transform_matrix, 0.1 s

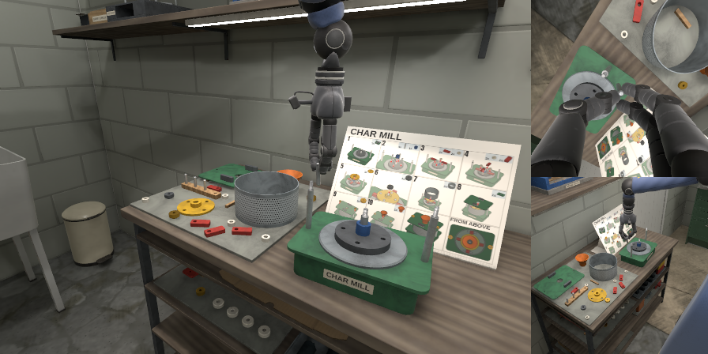R 882 -346 223, 0 1 -100, 64 77 1, 0, tips 0 -10 176, 15 13 178, -15 5 175. Base. Camera 351 -758 433, 61 71 -35, 76 -65 1
matrix: -0.772 0.636 0.005 0.882 0.636 0.772 0.005 -0.346 0.000 0.007 -1.000 0.223; gripper: 0.000; thumb: 0.000 -0.010 0.176; index: 0.015 0.013 0.178; middle: -0.015 0.005 0.175
base: 0.000 0.000 0.000

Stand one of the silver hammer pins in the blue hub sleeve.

matrix: -0.766 0.643 0.004 0.888 0.643 0.766 0.006 -0.403 0.001 0.008 -1.000 0.233; thumb: 0.000 -0.003 0.173; index: 0.015 0.002 0.174; middle: -0.015 0.004 0.175
